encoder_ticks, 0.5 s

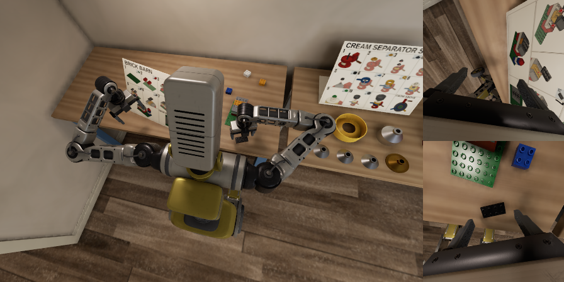R joints 86 40 -80 136 -87 97 74, 283 -112 58, 0 0 -100, 37 -93 0, 87. L joints 111 101 -83 123 -78 116 -99, 256 430 152, 0 0 -100, 83 -55 0, 110. Torso joints 251. Base. Camera -112 -133 907, 36 18 -92, 22 -97 -10
3023,2503,1134,3590,1055,3154,2889,87,3313,3202,1106,3450,1164,3362,918,110,251,0,0,2048

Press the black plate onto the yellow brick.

2976,2507,1085,3590,973,3123,2881,87,3312,3204,1104,3451,1162,3360,917,110,252,0,0,2048
